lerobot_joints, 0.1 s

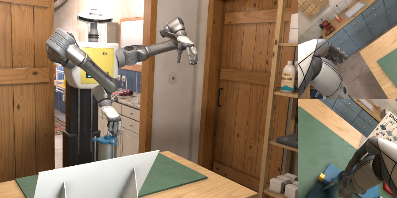R joints 95 40 -113 118 -140 64 -62, 522 -93 184, -1 0 -100, 100 3 -1, 3, tips 17 37 122, 19 65 124, 7 48 68, -11 47 60. L joints 69 97 -40 136 86 -79 62, 521 340 553, 0 0 -100, -100 0 0, 104, tips 9 10 133, 25 -112 135, 7 -113 135, -11 -113 131. Torso joints 933. Base. Camera 1878 -830 626, -81 56 -16, 56 83 4
{"right_j1.pos": 94.9, "right_j2.pos": 40.2, "right_j3.pos": -112.6, "right_j4.pos": 118.4, "right_j5.pos": -140.0, "right_j6.pos": 63.5, "right_j7.pos": -61.8, "right_grip.pos": 3, "right_thumb_x.pos": 17.5, "right_thumb_y.pos": 37.1, "right_thumb_z.pos": 122.1, "right_index_x.pos": 18.8, "right_index_y.pos": 65.3, "right_index_z.pos": 124.0, "right_middle_x.pos": 7.1, "right_middle_y.pos": 48.2, "right_middle_z.pos": 67.8, "right_ring_x.pos": -10.7, "right_ring_y.pos": 46.6, "right_ring_z.pos": 60.4, "left_j1.pos": 68.9, "left_j2.pos": 97.4, "left_j3.pos": -40.2, "left_j4.pos": 136.3, "left_j5.pos": 86.0, "left_j6.pos": -79.2, "left_j7.pos": 61.7, "left_grip.pos": 100, "left_thumb_x.pos": 8.8, "left_thumb_y.pos": 9.9, "left_thumb_z.pos": 133.1, "left_index_x.pos": 24.9, "left_index_y.pos": -112.5, "left_index_z.pos": 134.8, "left_middle_x.pos": 6.5, "left_middle_y.pos": -112.5, "left_middle_z.pos": 135.3, "left_ring_x.pos": -11.4, "left_ring_y.pos": -113.2, "left_ring_z.pos": 131.3, "t1.pos": 932.9, "forward.pos": 0.0, "left.pos": 0.0, "turn_left.pos": 0.0}

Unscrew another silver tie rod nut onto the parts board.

{"right_j1.pos": 92.0, "right_j2.pos": 34.4, "right_j3.pos": -107.3, "right_j4.pos": 112.7, "right_j5.pos": -128.1, "right_j6.pos": 80.5, "right_j7.pos": -45.7, "right_grip.pos": 6, "right_thumb_x.pos": 17.5, "right_thumb_y.pos": 34.6, "right_thumb_z.pos": 122.1, "right_index_x.pos": 18.8, "right_index_y.pos": 67.3, "right_index_z.pos": 123.5, "right_middle_x.pos": 7.1, "right_middle_y.pos": 47.7, "right_middle_z.pos": 68.4, "right_ring_x.pos": -10.6, "right_ring_y.pos": 45.9, "right_ring_z.pos": 60.0, "left_j1.pos": 69.0, "left_j2.pos": 97.3, "left_j3.pos": -40.1, "left_j4.pos": 136.2, "left_j5.pos": 86.1, "left_j6.pos": -79.3, "left_j7.pos": 61.7, "left_grip.pos": 100, "left_thumb_x.pos": 8.8, "left_thumb_y.pos": 9.9, "left_thumb_z.pos": 133.1, "left_index_x.pos": 24.9, "left_index_y.pos": -112.5, "left_index_z.pos": 134.8, "left_middle_x.pos": 6.5, "left_middle_y.pos": -112.5, "left_middle_z.pos": 135.3, "left_ring_x.pos": -11.4, "left_ring_y.pos": -113.2, "left_ring_z.pos": 131.3, "t1.pos": 932.2, "forward.pos": 0.0, "left.pos": 0.0, "turn_left.pos": 0.0}
